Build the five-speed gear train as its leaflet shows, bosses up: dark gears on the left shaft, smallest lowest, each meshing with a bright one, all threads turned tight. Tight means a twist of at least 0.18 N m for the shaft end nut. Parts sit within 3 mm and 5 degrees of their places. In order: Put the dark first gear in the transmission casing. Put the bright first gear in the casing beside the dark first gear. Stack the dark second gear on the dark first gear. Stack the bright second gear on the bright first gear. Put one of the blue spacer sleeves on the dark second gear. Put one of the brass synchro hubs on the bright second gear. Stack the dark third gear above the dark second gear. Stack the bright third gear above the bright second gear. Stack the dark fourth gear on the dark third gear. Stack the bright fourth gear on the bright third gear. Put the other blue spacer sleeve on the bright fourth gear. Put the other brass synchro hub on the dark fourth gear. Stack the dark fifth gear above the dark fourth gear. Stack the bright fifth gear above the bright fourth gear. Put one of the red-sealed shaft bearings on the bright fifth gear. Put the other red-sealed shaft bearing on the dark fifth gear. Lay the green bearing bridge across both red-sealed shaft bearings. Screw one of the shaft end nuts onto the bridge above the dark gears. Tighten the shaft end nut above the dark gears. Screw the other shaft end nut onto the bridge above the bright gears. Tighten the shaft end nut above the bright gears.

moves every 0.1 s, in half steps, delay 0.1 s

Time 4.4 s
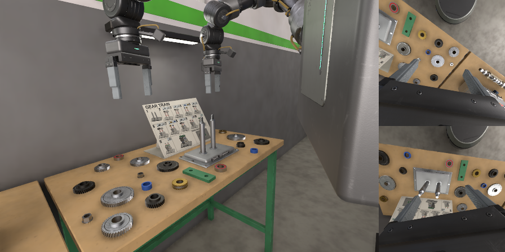C513 R528512452500600500457500410110e587420447 L466508379500600500457500410110e486422315

hold
B500500498
B500500493
B500500486
B500500479
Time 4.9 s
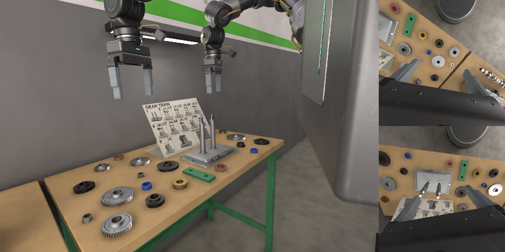C513 R530512452500600500456500410110e588420447 L466508380500600500456500410110e486422316

R504500502 B500500472
B500500465
L502500501 B500500459
B500500453
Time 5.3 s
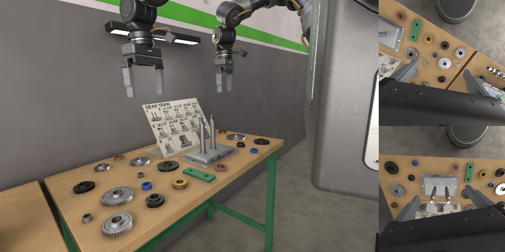C513 R543512456500600500448500415110e600420446 L473508390500600500448500415110e487422323

R503500499 B500500448
L502498501 B500500442
B500500437
B500500433
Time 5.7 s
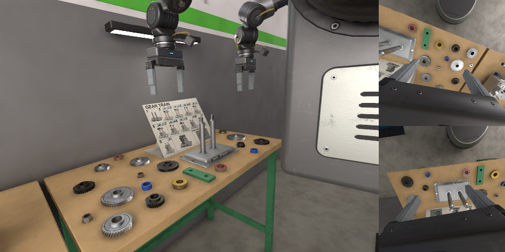C513 R568512459500600500435500424110e621420440 L488508406500600500435500424110e490422337

B500500429
R502498498 B500500426
L500500498 B500500422
B500500419
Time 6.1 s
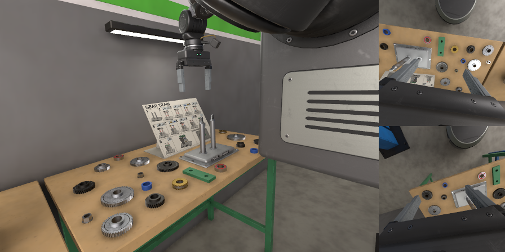C513 R601512457500600500420500440110e648420428 L512508422500600500420500440110e499422354

B500500418
B500500415
B500500415
B500500414
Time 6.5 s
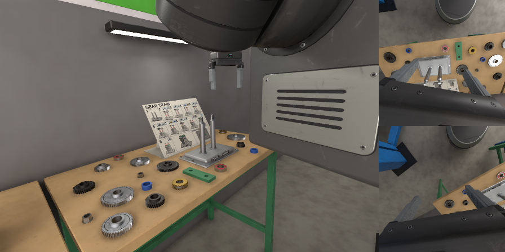C513 R638512446500600500408500462110e676420406 L543508435500600500408500462110e513422372

B500500414
B500500416
B500500417
B500500420
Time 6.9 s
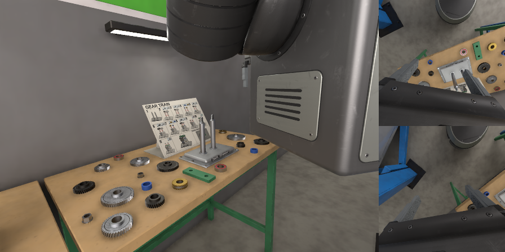C513 R671512426500600500401500487110e698420378 L576508439500600500401500487110e531422386

B500500422
B500500425
B500500429
B500500434
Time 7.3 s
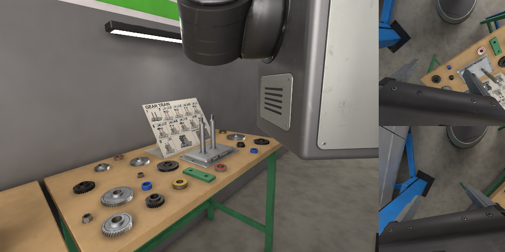C513 R696512401500600500400500510110e711420347 L607508435500600500400500510110e551422394

B500500438
B500500442
R499500501 B500500448
B500500453
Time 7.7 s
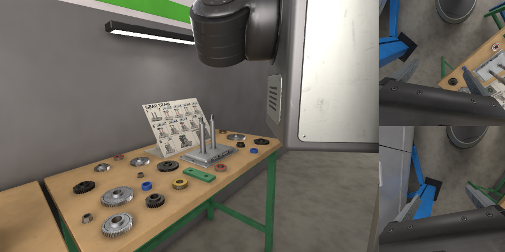C513 R711512377500600500404500528110e716420321 L629508427500600500404500528110e568422397

B500500460
R496498502 B500500467
R496498502 L496500502 B500500473
B500500480
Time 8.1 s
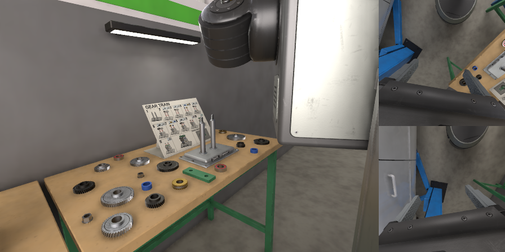C513 R718512361500600500408500539110e717420303 L643508420500600500408500538110e579422397

R499500502 B500500487
R498500503 B500500494
B504500498
B513500500
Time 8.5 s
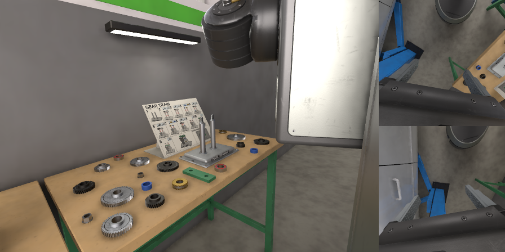C513 R720512357500600500409500542110e717420297 L647508418500600500409500542110e583422397

B525500501
L502504508 B537500501
B547500500
B555500500
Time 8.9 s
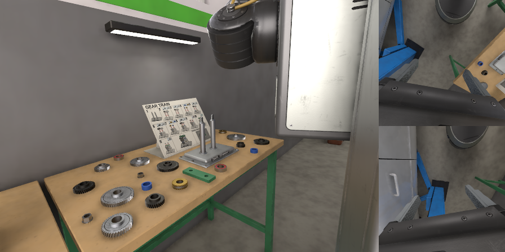C513 R725511367500600500409500542110e721420307 L651508429500600500409500542110e587422406

B561500501
B565500500
L499500502 B566500500
B564500500
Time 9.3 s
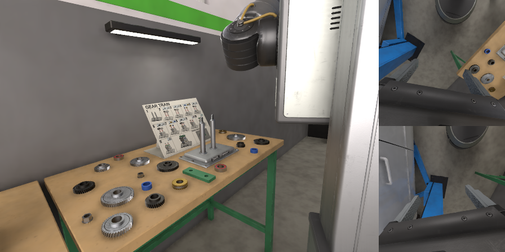C513 R736512392500600500409500542110e731420330 L662508454500600500409500542110e598422430

B560500501
B554500500
B546500500
B536500500
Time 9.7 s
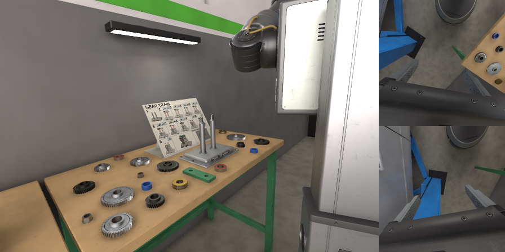C513 R747512416500600500409500542110e742420354 L673508477500600500409500542110e608422453

B526500500
B514500500
B504500503
B499500510
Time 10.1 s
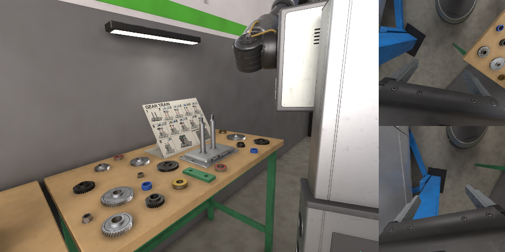C513 R751512425500600500409500542110e747420365 L677508486500600500409500541110e613422464

B499500519
B500500528
B500500538
R499502509 L497504508 B500500546
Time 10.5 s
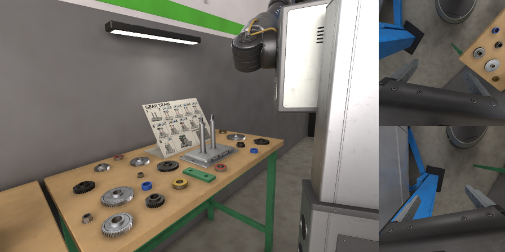C513 R747512432500600500407500536110e747420372 L669508489500600500407500536110e609422464

L496500502 B500500554
B500500560
B499500566
R497498500 L497500500 B499500572
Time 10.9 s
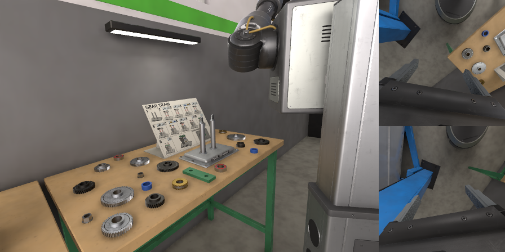C513 R735512456500600500402500519110e746420394 L649508498500600500402500519110e594422463

B500500576
B501500579
B500500581
L497498499 B500500582
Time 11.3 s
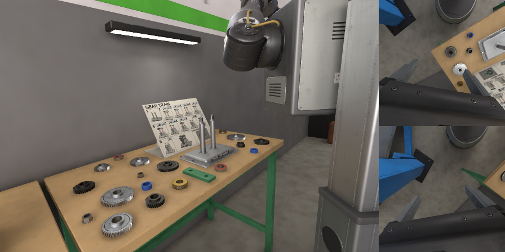C513 R712512483500600500400500496110e737420425 L619508505500600500400500496110e574422458

R499498498 B500500582
B500500580
B500500579
B500500575
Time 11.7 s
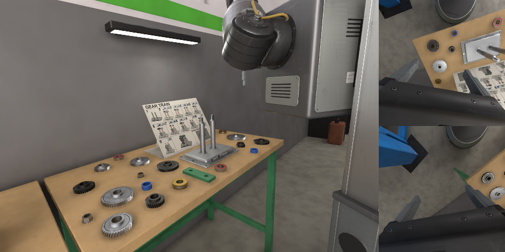C513 R682512506500600500404500472110e721420455 L586508504500600500404500472110e554422448

B500500570
B500500564
L502500498 B500500557
B500500551
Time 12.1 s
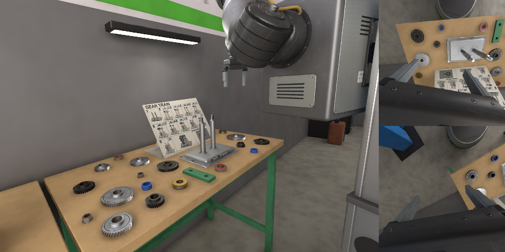C513 R654512518500600500412500453110e701420477 L560508497500600500412500453110e540422435

R502500498 B500500542
B500500534
R504500500 L504498500 B500500525
L504498500 B500500516
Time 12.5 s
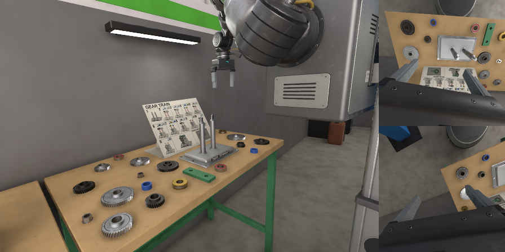C513 R636512523500600500418500443110e687420489 L546508490500600500418500443110e532422426

R504500498
R504500498
L502500500
hold
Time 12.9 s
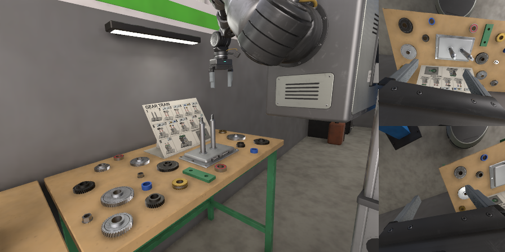C513 R634512523500600500419500441110e684420491 L544508489500600500419500441110e531422424

hold
hold
E502500
E518501
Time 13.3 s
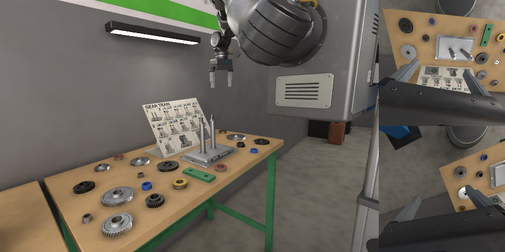C513 R634512523500600500419500441110e684420491 L544508489500600500419500441110e531422424

E547504
E582507
E609509
E621510
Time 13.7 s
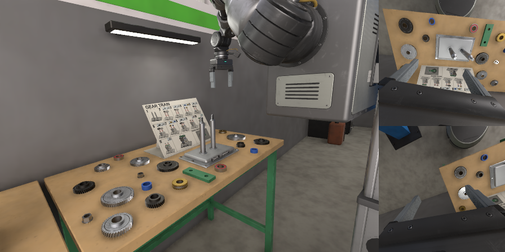C513 R634512523500600500419500441110e684420491 L544508489500600500419500441110e531422424

E615509
E592507
E558504
hold
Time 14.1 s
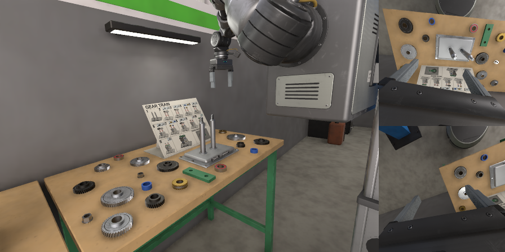C513 R634512523500600500419500441110e684420491 L544508489500600500419500441110e531422424

hold
hold
hold
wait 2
R516490504510496507460 L486512489501492501460
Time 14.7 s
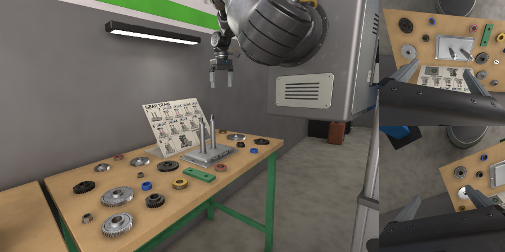C513 R634512523500600500419500441110e684420491 L544508489500600500419500441110e531422424

R533482509523490517460 L471524478503484503460
R544476512536484529460 L451542464506472503460
R547476512543476536500e663606446 L441552457510462504460
R533484509540474530466e635622461 L444550460510462504473
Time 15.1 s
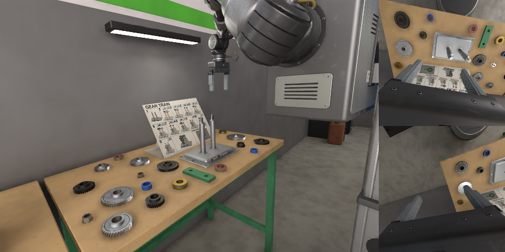C513 R639509525489599513423500437096e699425485 L539513486499600502425500433089e525422423

R513496507530474518500e587606481 L453540471507468504500
R500504506524474509500 L460534481504472501500
R497504503521474507500 L460534481504474501500
R500504500521476507500e537590496 L464532479506474503500
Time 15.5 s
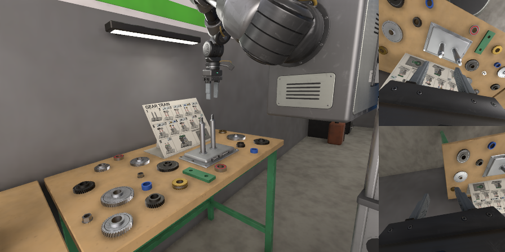C513 R643507526470590531435504424062e720446480 L529521480495600506443503418062e513424420

R501504499521474507500e532582492 L466530478507474504500
R494508497526470505500e528550480 L463534475509468503500
R486512497528468505500e526502458 L458538474510464501500
R482516496530468504500e527474446 L453540471510462501500
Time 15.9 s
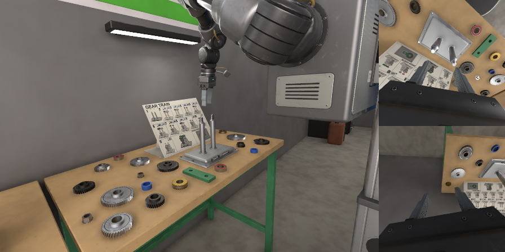C513 R643508527459583537450514415062e726462478 L522528476492599510459506409062e505426418

R479518493531464502500e523466444 L447544468511458500500e438536487
R467528491544452501500e519482457 L434558462517444500500e419554480
R456540488557440496500 L420576451523426500500
R442550486565434493500 L410586444527416498500e405580466
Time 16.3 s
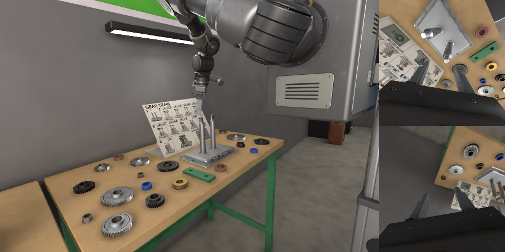C513 R638513525447573543473534410062e730457469 L512537469488598515489514402062e493433415

R432556481568434487500 L407586441531412497500e404588458
R425562477570438485500 L408586437534410494500e401604447
R420566473572440480500 L413584435535412492500e411602439
R417570473573444476500 L414582431539412491500e414614425
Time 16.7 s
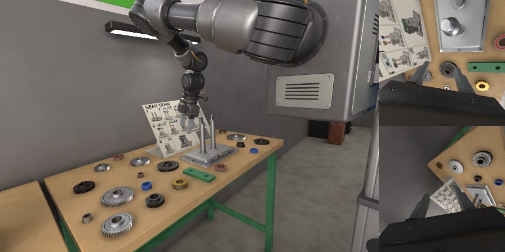C513 R626523522432558546514571431062e731466472 L494554458478594525545532417062e474450407

R415574470574446472500 L415580424541412489500e422610414
R413576469572448469500 L419576417542416488500e432602401
R410578469574448466500 L425572408545418485500e437606375
R409578468574450463500 L434562395545422485500e448600358
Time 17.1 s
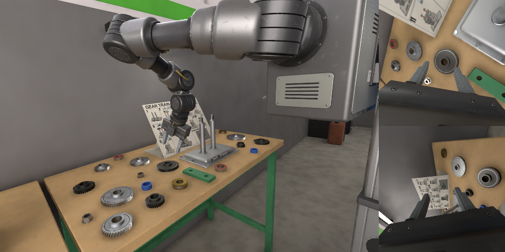C513 R609537517425548545546587483062e722482486 L477569444468588534584543467062e458471391

R409578465571452460500 L447548385546426484500e457584337
R412578465569454458500 L464532376546432484500e473564318
R419576466564456459500 L479520377544438484500e492564295
R437558473550464465500e431570523 L491504400532454487500e511552313
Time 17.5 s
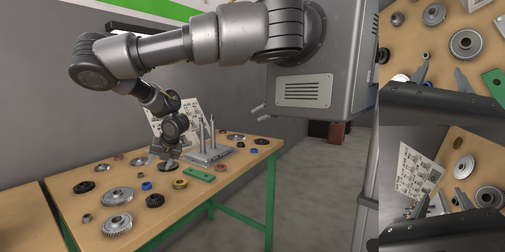C513 R591553511423548542563567540062e707505496 L467580422458581541591534525062e450488360

R457540481535474472500 L499494426522470491500e523540344
R469530489525480477500 L505490449517480494500e529534375
R472532489521482478500 L506490456515482495500e535536389
R472530489519482480500 L506490456517482494500e539538399
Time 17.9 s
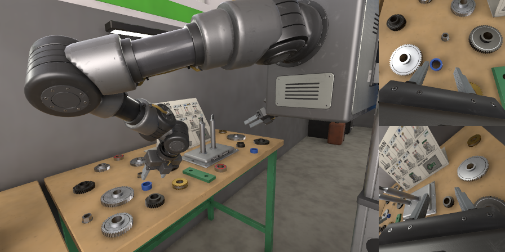C513 R581563506425552540563539568062e696516499 L466580405453577544582520553062e453497329

R470528488519482477500 L506486453517482494500e539542419
R473528488518482476500 L505484452518484495500e541546434
R474530489516482474500 L505484452517484497500e539550448
R479532490515480473500 L505486452517484497500
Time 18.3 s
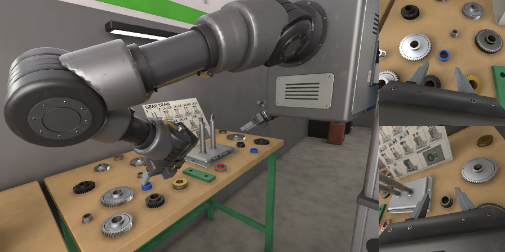C513 R575568504428558538558519579062e688519502 L468578395451574545575511565062e460504312

R480528492511482472500 L506488453515484495500
R484526493505486472500 L506490456514486497500
R489518497504492479500 L504494467510490498500
hold
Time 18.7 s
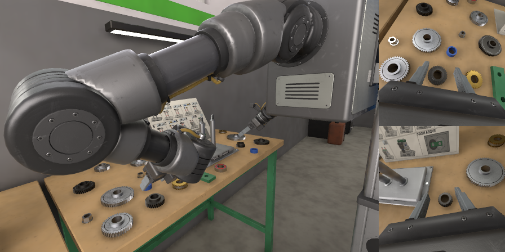C513 R571574502435568535550503587062e677518508 L469576385448572547568501573062e466510305

R500502500499500496500
hold
hold
hold
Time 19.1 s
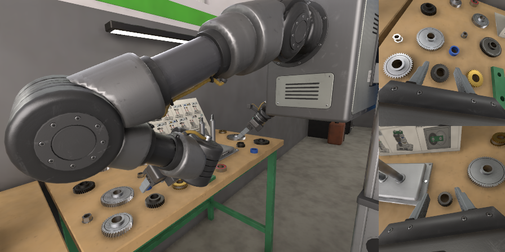C513 R570575502438571535549500587062e673516510 L469575383447571547566500575062e467511304

R497512500
R497526503500500500489
R496540504
R497546506
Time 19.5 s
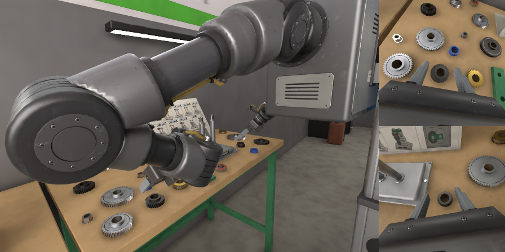C513 R570577502439571534549500587062e673518509 L469576383447571547566500575062e467511304

R497540503
R500530500
R501516499
hold
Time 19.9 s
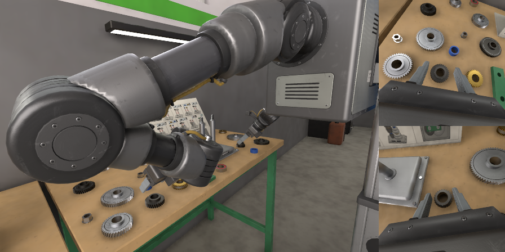C513 R569585503439571534549500587051e674523506 L469575383447571547567500575062e467511304

hold
R500500500
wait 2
R500500500500500500460
R500500500500500500460
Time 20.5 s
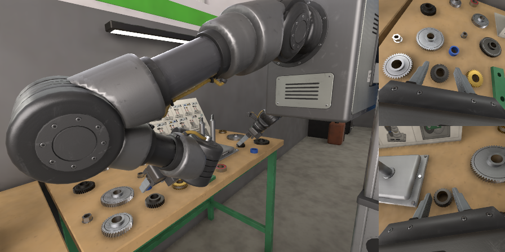C513 R570586503438571534549500587051e674524506 L469575383447571547567500575062e467511304

R500500500500500500460
R500500500500500500463
R500496500
R500478500
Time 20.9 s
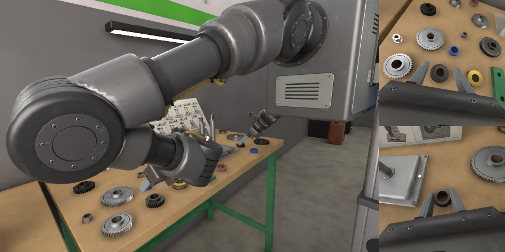C513 R570586503438571534549500587037e674524506 L469575383447571547567500575062e467511304

R499452501
R499418499
R494392497e466420547
R477378498e426398557
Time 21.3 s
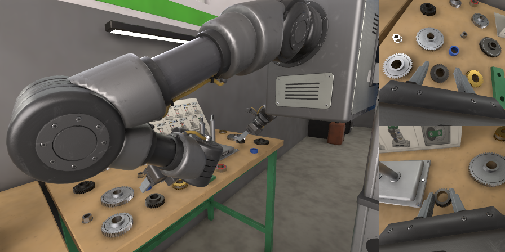C513 R569578503438571534549500587037e673519509 L469575383447571547567500575062e467511304

R456376499e389384557
R432382496e357380548
R416392486e339376528
R406400471e330360509
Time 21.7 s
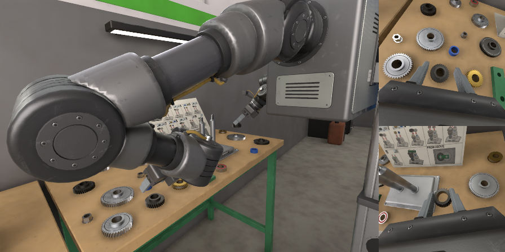C513 R562555502438570534549501587037e655498518 L469575383447571547566500575062e467511304

R403406457501502499500e330338483
R403418442e334332456
R404428430501504499500e342342431
R405446420e350374411
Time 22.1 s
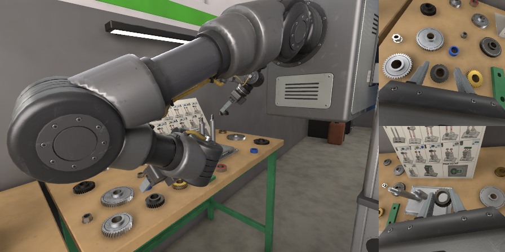C513 R543537494438571535549500587037e623469516 L469575383447571547566500575062e467511304

R406462410e361404399
R411486411500502500500e376438398
R415502418e392474407
R432514440e422502434
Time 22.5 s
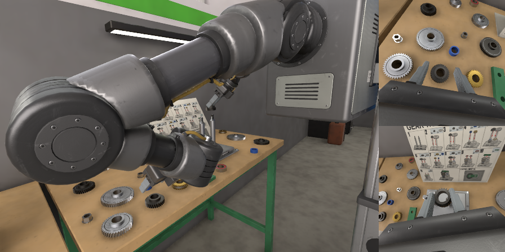C513 R525529478440571536551500586037e595449498 L469576383447571547566500575062e467511304

R454516461
R478512482
R494504494
hold
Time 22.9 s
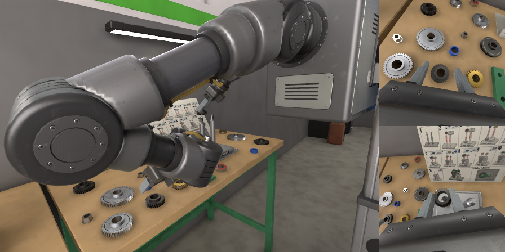C513 R514532469440571536551500586037e583450488 L469576383447571547567500575062e467511304

hold
hold
R500518500
R500538503
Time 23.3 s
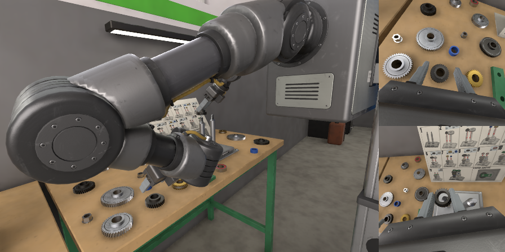C513 R514532469440571536551500586037e583450488 L469575383447571547567500575062e467511304

R501554501
R501564501
R501576501
R501586501
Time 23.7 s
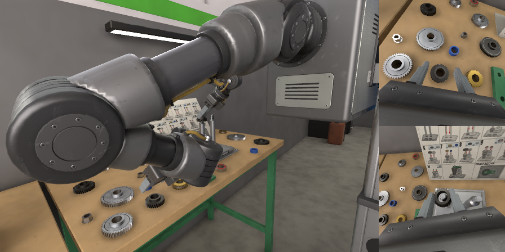C513 R514542469440571536551500586037e581458489 L469575383447571547567500575062e467511304

R500598500e486580503
R501604499e487582502
R501600499e494580503
R501592499e501574499
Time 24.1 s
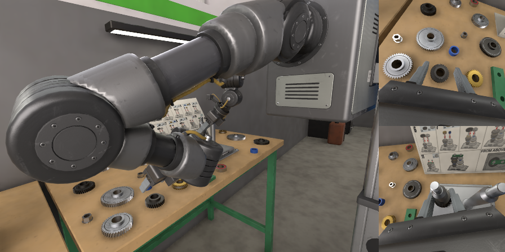C513 R514560469440571536551500586036e579473490 L469575383447571547567500575062e467511304

R501574499e503558497
R501556499e503544500
R501536499e506532503
R501524499e507526504
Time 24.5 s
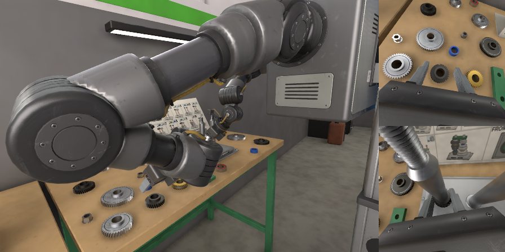C513 R514576469440571536551500586036e579486489 L469575383447571547567500575062e467511304

Re506514506
hold
hold
R500502500500500500515
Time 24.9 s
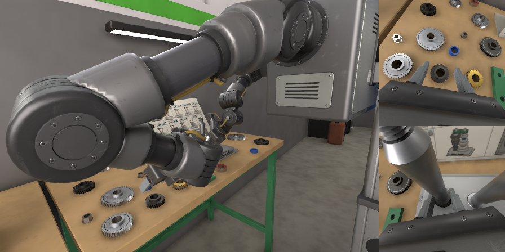C513 R514579469439571536551500586036e580489490 L469576383447571547567500575062e467511304

hold
hold
R500500500
R503498500 L500500500
